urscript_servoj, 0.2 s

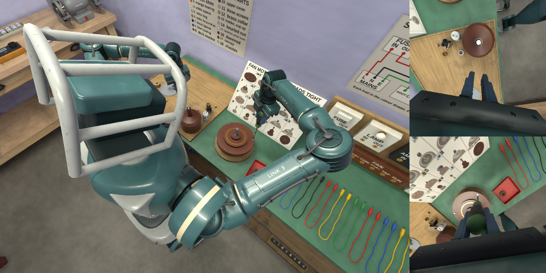R joints 114 26 -116 89 -68 76 81, 496 -116 262, 0 0 -100, -43 -90 0, 29. L joints 107 65 -108 116 -85 85 -64, 403 285 232, 0 0 -100, -91 41 0, 17. Torso joints 453. Base. Camera -10 -288 928, 36 37 -85, 67 -74 -3
servoj([1.9866, 0.4475, -2.0302, 1.5555, -1.1818, 1.3297, 1.4124]) # right
rq_move(188) # right
servoj([1.8754, 1.1260, -1.8909, 2.0231, -1.4764, 1.4763, -1.1218]) # left
rq_move(216) # left
set_torso([0.453])
set_base([0.000, 0.000, 0.0000])

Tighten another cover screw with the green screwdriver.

servoj([1.9768, 0.4653, -1.9847, 1.5837, -1.1978, 1.3562, 1.1575]) # right
rq_move(254) # right
